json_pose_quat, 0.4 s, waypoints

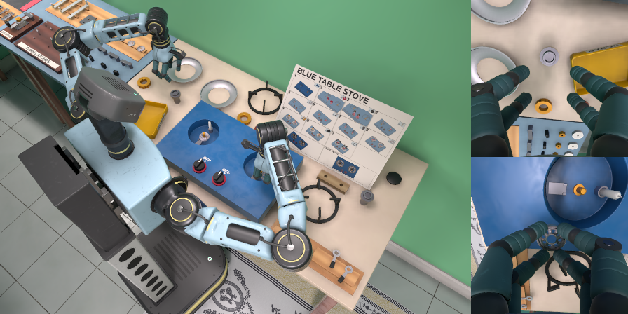R 362 -235 126, -1 0 -100, 97 24 -1, 9, tips 20 -9 131, 19 16 131, -19 12 132, -19 -8 130. L 403 308 166, 0 0 -100, -95 -31 0, 45, tips 19 31 131, 19 -30 131, -19 -30 131, -19 30 131. Base. Camera -67 -586 1120, 34 40 -85, 72 -69 -3
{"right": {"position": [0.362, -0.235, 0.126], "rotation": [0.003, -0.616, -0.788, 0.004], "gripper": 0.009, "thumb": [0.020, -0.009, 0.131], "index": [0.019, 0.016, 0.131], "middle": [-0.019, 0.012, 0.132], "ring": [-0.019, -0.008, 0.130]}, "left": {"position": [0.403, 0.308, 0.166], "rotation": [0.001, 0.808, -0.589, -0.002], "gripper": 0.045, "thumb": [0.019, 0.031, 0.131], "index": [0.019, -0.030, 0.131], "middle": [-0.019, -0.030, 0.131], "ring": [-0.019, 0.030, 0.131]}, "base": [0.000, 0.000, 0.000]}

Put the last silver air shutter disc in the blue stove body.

{"right": {"position": [0.398, -0.174, 0.094], "rotation": [0.001, -0.602, -0.798, 0.000], "gripper": 0.000, "thumb": [0.018, 0.001, 0.127], "index": [0.019, 0.004, 0.126], "middle": [-0.019, -0.003, 0.125], "ring": [-0.019, 0.004, 0.125]}, "left": {"rotation": [0.002, 0.807, -0.591, -0.001], "index": [0.019, -0.031, 0.131], "middle": [-0.019, -0.031, 0.131]}}
